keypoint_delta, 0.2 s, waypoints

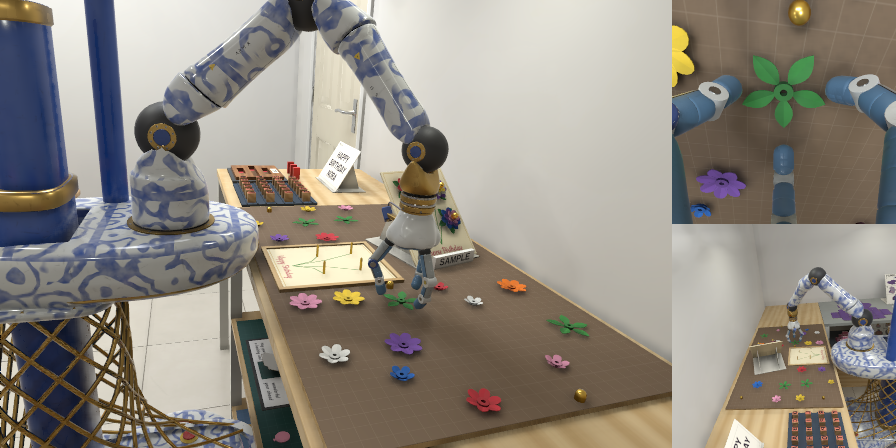R 151 364 740, 0 100 0, 100 0 -9, 68, tips 0 -42 147, 36 21 147, -36 21 147. Base. Camera 402, 2 32 95, 100 -7 0

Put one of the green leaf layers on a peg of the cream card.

R500511500505499500496499501t500500500i500500500m500500500 B500500500
